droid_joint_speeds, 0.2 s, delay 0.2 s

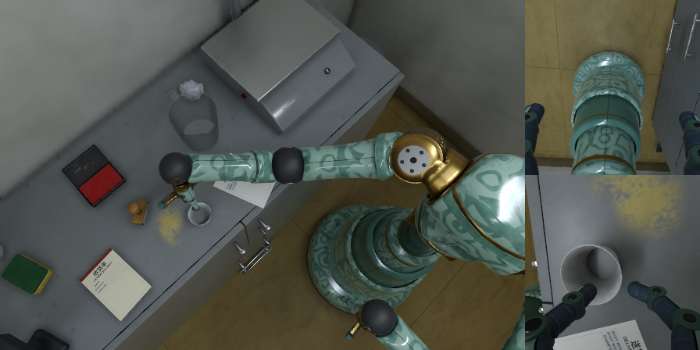R joints 50 41 15 58 28 -112 57, 419 -468 87, 13 14 -98, 6 -99 -14, 20, tips 0 -16 97, 0 15 96. L joints 70 22 -87 114 -113 93 0, 303 -5 26, 0 0 -100, 0 -100 0, 83, tips 0 50 96, 0 -49 97. Torso joints 395. Camera 447 -188 1015, -21 -22 -95, -72 69 0

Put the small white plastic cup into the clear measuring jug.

[0.02, 0.01, -0.01, -0.06, -0.01, 0.04, -0.02, 0.76, 0.000, 0.000, 0.000, 0.000, 0.000, 0.000, 0.00, 0.00, 0.00, 0.00, 0.00, 0.00, 0.00, 0.00, 0.000, 0.000, 0.000, 0.000, 0.000, 0.000, 0.000]
